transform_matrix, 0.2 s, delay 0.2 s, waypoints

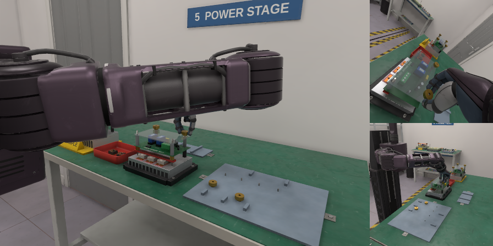R 521 -79 125, 0 -1 -100, 12 99 -1, 20, tips 13 23 105, 20 57 105, 5 56 105, -8 34 55, -18 33 49. Base. Camera -59 -476 324, 80 55 -24, 57 -82 2
matrix: -0.993 0.119 -0.005 0.521 0.120 0.993 -0.012 -0.079 0.003 -0.013 -1.000 0.125; gripper: 0.020; thumb: 0.013 0.023 0.105; index: 0.020 0.057 0.105; middle: 0.005 0.056 0.105; ring: -0.008 0.034 0.055; little: -0.018 0.033 0.049
base: 0.000 0.000 0.000

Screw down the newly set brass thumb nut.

matrix: -0.965 -0.261 0.001 0.521 -0.261 0.965 -0.004 -0.077 0.000 -0.004 -1.000 0.125; gripper: 0.013; thumb: 0.013 0.027 0.105; index: 0.020 0.053 0.105; middle: 0.005 0.052 0.105; ring: -0.008 0.034 0.056; little: -0.017 0.033 0.050
